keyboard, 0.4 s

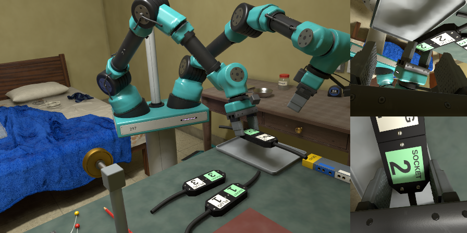R 217 382 872, 19 92 -34, -87 0 -49, 54. L 366 280 836, -37 89 24, -54 0 -84, 85. Camera 1283, -2 34 94, 100 7 0

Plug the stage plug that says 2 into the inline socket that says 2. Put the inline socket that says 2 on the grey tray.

R> d37 f16 w13 e16 x10 L> d1
